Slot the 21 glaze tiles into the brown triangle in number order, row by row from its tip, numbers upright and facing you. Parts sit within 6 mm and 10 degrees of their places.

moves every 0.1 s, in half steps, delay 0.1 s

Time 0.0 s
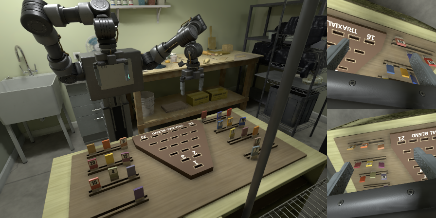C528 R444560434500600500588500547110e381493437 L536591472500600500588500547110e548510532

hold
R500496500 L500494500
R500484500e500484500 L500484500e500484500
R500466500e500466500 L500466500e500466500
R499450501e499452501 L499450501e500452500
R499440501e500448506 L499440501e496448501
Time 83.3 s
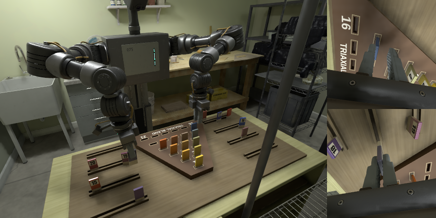C528 R469610375511599505460500592007e405525392 L542617438499600499540500408022e584523474

R580466587e559472510 L625500481
R589482597e575484512 L638500480
R591496601e586496515 L642500478501500499500
R592498600e586500518 L638500480
R591500599e591502524 L629500479
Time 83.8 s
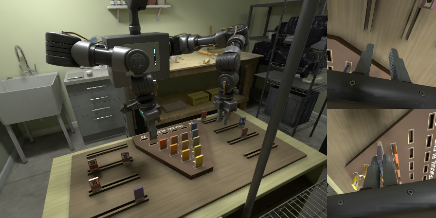C528 R489603396511599505460500592007e420519394 L573617433499600500541500409029e593523484

R591502601e597504529 L617500480
R591510601e600510535 L594504485
R589522600e602518541 L568508490
R584542594 L538514494
R574558584 L517516495
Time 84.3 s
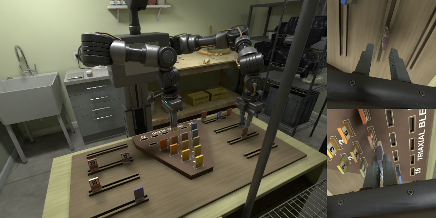C528 R511606421510599505460500592007e444521402 L597618429499600500541500409029e595524486

R559566565 L504512499
R541564546
R523548527
R511532514
R503514503
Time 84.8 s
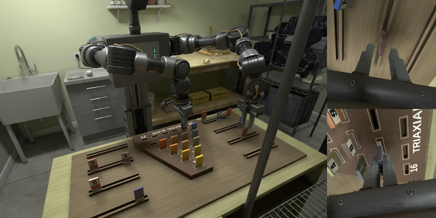C528 R523620433511599505460500592007e461532410 L598620429500600500541500409029e595526485

hold
hold
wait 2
R500500500 L500504500
R500504500 L499508499
R501508501 L500518497501502499500
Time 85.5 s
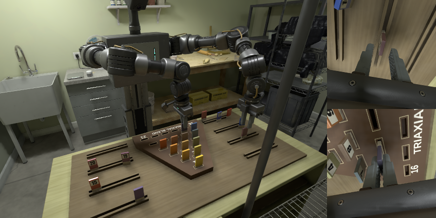C528 R523621433511599505460500592007e461533410 L598620429500600500541500409029e595526485

R501512501499502499500 L500526497500504497500
R500514500 L500532500
R500514500 L500530500
R499512501 L500524500
R499512501 L500516500500500500477
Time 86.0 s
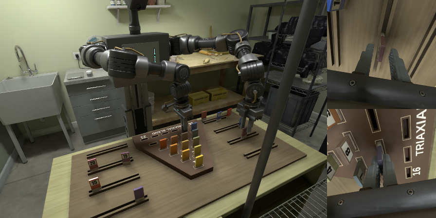C528 R523624433512599504461501592007e461535411 L598626428501600500539500408029e594530484

R500510500 L500508500
R500506500500500500515
R500504500
hold
hold
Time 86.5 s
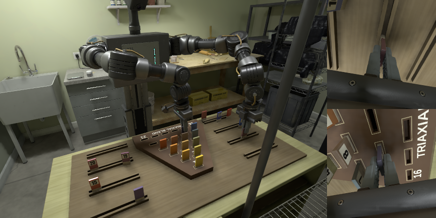C528 R523626433511599504461501592018e462537411 L598628428501600500539500408007e594531484

R500498500 L500498500500500500497
R500490500 L500490500
R500476500 L499476501
R497456500 L496452501
R493442496e490456496 L490430501
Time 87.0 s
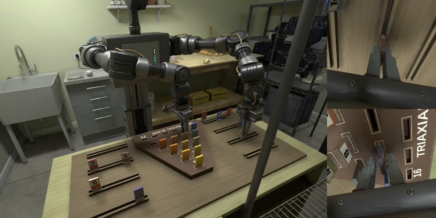C528 R523625433511599504461501592022e461536411 L598627428501600500539500408006e594530484

R479446484e476454487 L472416499
R463460469 L449416499
R439480450500500503500 L421432498e486450500
R423492433 L395454494
R405500417498500504500 L374476495501500501500
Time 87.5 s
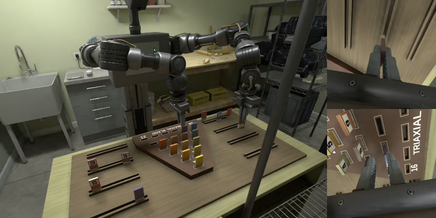C528 R517614428511599504460501592022e454527406 L589609429501600499539499408006e594518486

R396500408498498504508 L360490495
R392500407498498504500e398486459 L354498498
R392500407498500504500 L353502499
R391500408498500504500 L353500499e438488443
R392500409500500506500 L354500498e425476441
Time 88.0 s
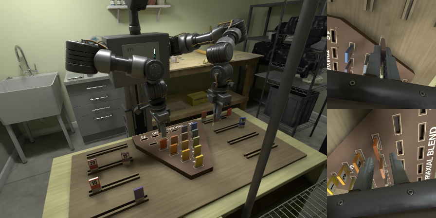C528 R492614407508600503460501592030e430525395 L556606428501600500539500408006e585516477

R392500407497500506500 L354498498500498500500e415478440
R391500405497500506500 L357500498e415490443
R391500405 L371500498
R393498408498500504500 L391500499
R393500408497500506500 L419504499
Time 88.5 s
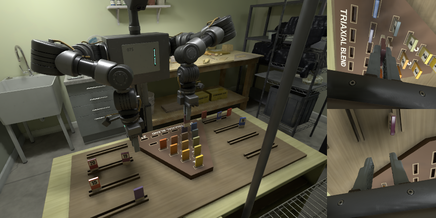C528 R466614384504600502460500591030e407523392 L522606427501600500540499408006e565513463

R398500410497500506500 L446512499
R402500414e449494504 L473528501500500503500
R413504423498500504500 L490544501
R431514439 L499556501
R450526456 L500560500
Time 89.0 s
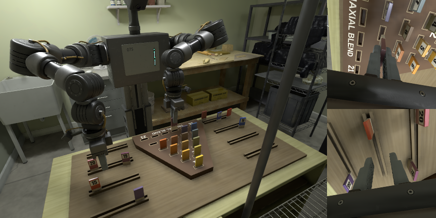C528 R441614363501600501459500591030e392523393 L509611427500600500540500408006e557517458

R470530474499500501500 L501548499
R485524487 L500532500
R494514497499500501500 L501514501
hold
hold
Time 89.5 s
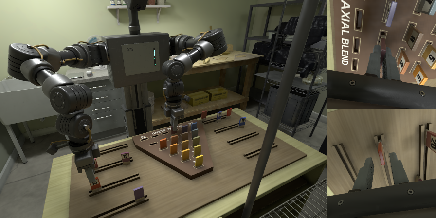C528 R433620357500600501459500591030e390527392 L509621427500600500540500408006e556525456

hold
hold
L500502500
L501506501
L501512501
L501516501
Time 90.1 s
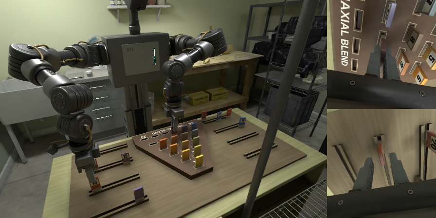C528 R433620357500600500459500591030e390527392 L509621427500600500540500408006e556525456

L501518501499500499500e494506497
L499518501
L499514501
L499510501500500500516
hold
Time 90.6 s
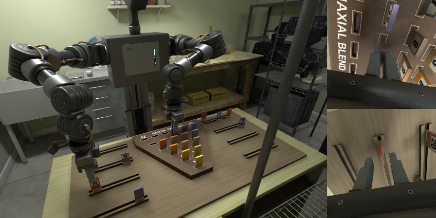C528 R434620357500600500459500591030e390527392 L510626428501600500540499408006e556528455

L501504499
hold
L500500500
L499490501
L500476503
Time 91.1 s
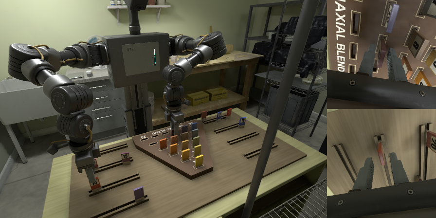C528 R434620357500600500459500591030e390527392 L510626427501600500540499408022e556528455

L503458503
L507450507500500503500
L517458517498500507500
L533474532496498510500
L554488554494498514500
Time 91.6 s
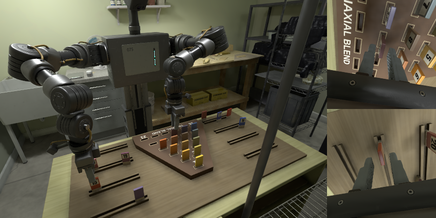C528 R433620357500600500459500591030e390527392 L511618429499600499540499408022e559522458

L572494573491500520507e624504581
L587500589489500524500e644512611
L594500599488500528500
L596500602488500528500
L595498600488500528500
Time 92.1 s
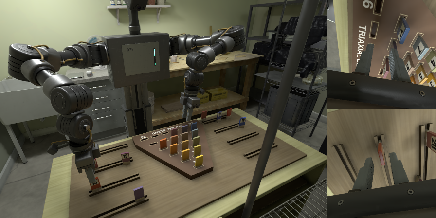C528 R434620357500600500459500591030e390527392 L528616446483598491541499409029e590524479

L591498596489500527500
R500500500 L585498590491500525500e573534696
L572500575492500521500e548522670
L557500557494498517500
L536504535496498510500
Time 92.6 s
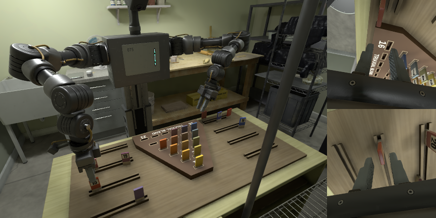C528 R434620357500600500459500591030e390527392 L550616468462591483541499409029e613533525

L519510520498500504500
L507514507
L503516500501500501500
L500512500
hold
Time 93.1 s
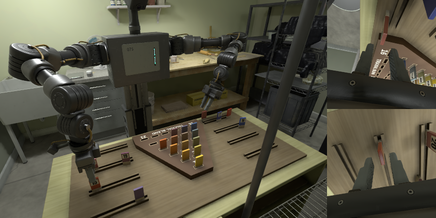C528 R434620357500600500459500591030e390527392 L555618473458588481541500409029e615536536

hold
hold
hold
L501504499
L501510501
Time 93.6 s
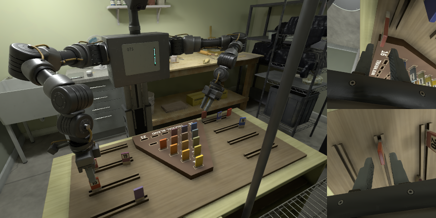C528 R434620357500600500459500591030e390527392 L555619473457588481541500409029e615536536

L501520501
L501528501
L501532501
L500532500
L500526500
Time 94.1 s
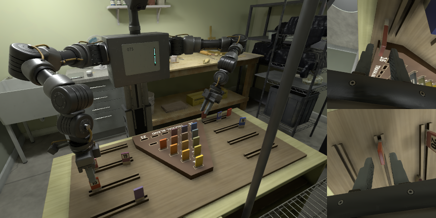C528 R434620357500600500459500591030e390527392 L555624474457588481541500409029e615539536

L500516500499500499477
L499508501
L499504501
hold
hold
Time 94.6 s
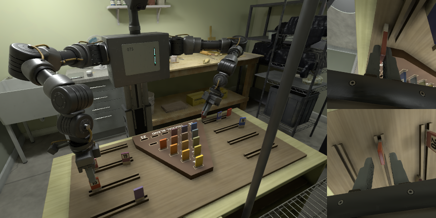C528 R434620357500600500459500591030e390527392 L555628474458588480541499409007e615541535

hold
L500500500500500500497
L500490500
L500476500
L499452499
L494432494
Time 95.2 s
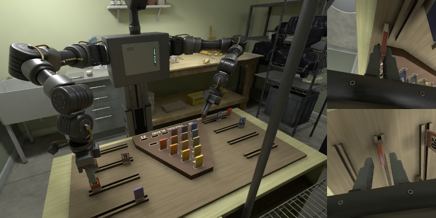C528 R434620357500600500459500591030e390527392 L555626474458588480541499409007e615540535

L481414483e497454489
L465410469e494446464
L443422452e488448429
L425440433501502501500e483456401
L411466421e469468375
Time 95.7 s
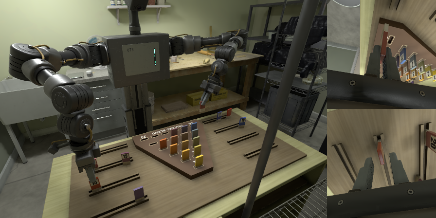C528 R434620357500600500459500591030e390527392 L549607468458588480541499409007e614529530

L402484411e456480360
L396494408e443488356
L395498410e437492364
L396498411
L396500411
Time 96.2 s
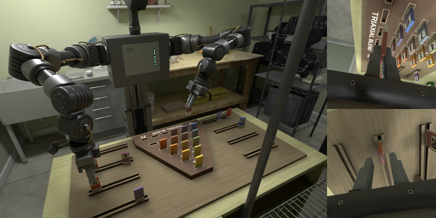C528 R434620357500600500459500591030e390527392 L526602448457588481540500409007e602524498

L399500411
L405502414e415502404
L416510426e417506419
L432522440e434512439
L454542461
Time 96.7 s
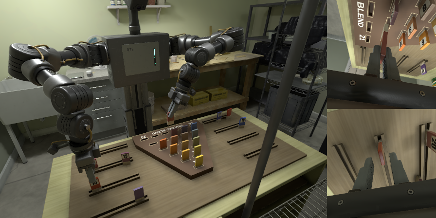C528 R434620357500600500459500591030e390527392 L502603427457588482540500408007e582524472

L474558475
L492566488
L499564496
L501548499
L501532501
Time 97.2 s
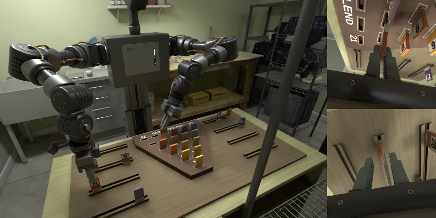C528 R434620357500600500459500591030e390527392 L495616421457588481540500408007e574534465

L501514501
hold
L500500500
hold
hold
R500504500 L499500501
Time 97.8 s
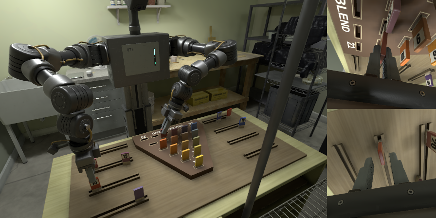C528 R434620357500600500459500591030e390527392 L495621421457588481540500409007e574538465

R500508500 L499502501
R501518501500498500500 L499508501
R501526501 L500512500499502501500
R501532501 L500514500
R500530500 L501514499
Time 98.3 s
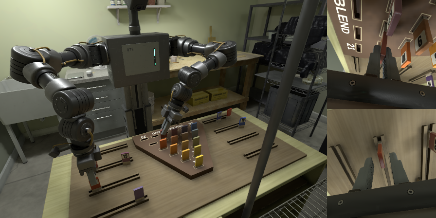C528 R434624357500600500459500591030e391529392 L495622421457588481540500408007e574539465

R500524500 L500514500
R500516500500500500476 L500512500
R500508500 L499510501
L499506501500500500516
L500504500
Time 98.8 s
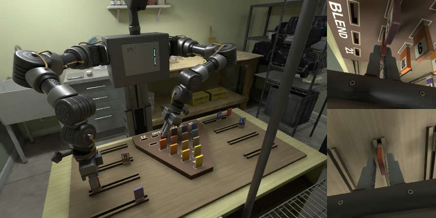C528 R434628357500600500459500591014e392532392 L495625421457588481540500408007e574541465

hold
hold
hold
R499490501 L500490500
R500476503500498500500 L503476503
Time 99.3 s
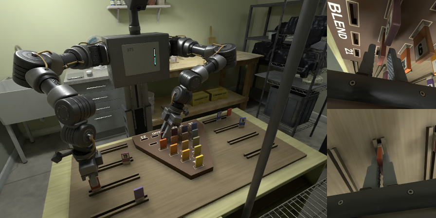C528 R434628357500600500459500591007e391532392 L495626421456588481540500408023e574542465

R505452509500488500500 L515456505500500497500e513458507
R514430517500474500500e497448506 L534442512500502494500e521442519
R526416530500456500500e500434508 L560444520500504492500e532440531
R536414543500438500500 L584460528502506490500e544448541
R547432555500422500500 L611482533503508486500
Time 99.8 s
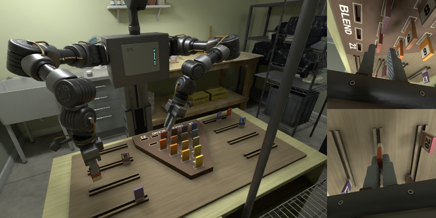C528 R437614361500600500441500581007e390523393 L503615423460590482538498408023e578532468

R552454561500410500500 L628494536505508485500
R553478565500402500500 L635500537505510482500
R553490565500400500500e534472504 L635502540505510482507
R553498568500400500500e540476504 L636502542505510482500
R555500566500400500500e545478504 L635500540505510482500
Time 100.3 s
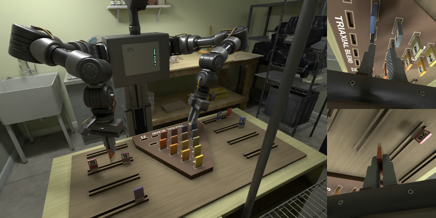C528 R450606376500600499401500515007e395513394 L534613432471595487531496405025e592525482

R555502566501400501500e548484504 L636500542505510482500
R553500565501400501500e549482506 L636500539505510482500
R553500565501402499500e551482507 L636502539506510483500
R555498566501400499500 L636500539508510482500
R555498566501400499500 L638500540508510482500e520480547
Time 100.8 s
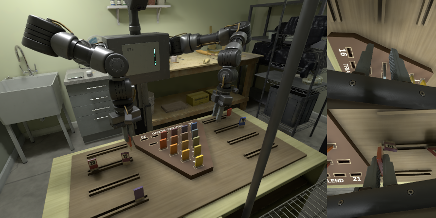C528 R463606392500600500423500437007e407508396 L567614442484598493522497402030e601520496

R553500568500400500500 L635500540506510483500e520494544
R553504568500400500500 L626500537506510483500e519508537
R555512566500400500500 L614504533505508485500e516510532
R552528561500408500500 L590518528505506487500
R542544553500418500500 L565528519504506490500
